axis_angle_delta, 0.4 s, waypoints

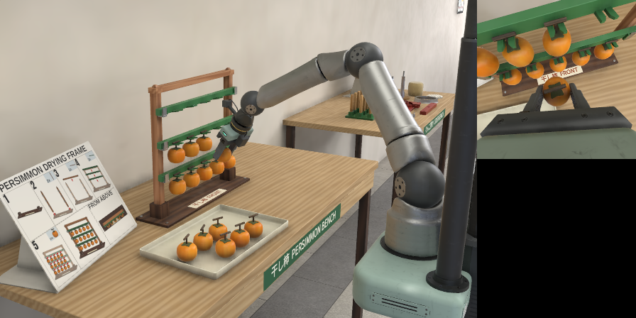R 707 -174 190, 56 -11 -82, -20 -98 0, 51. Base. Camera -226 1328 714, 48 -83 -29, -86 -50 0

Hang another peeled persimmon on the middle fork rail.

position: 4.1 -8.2 2.0; rotation: -0.53 -0.72 -0.45 0.6; gripper: 4.9
base: 0.0 0.0 0.0
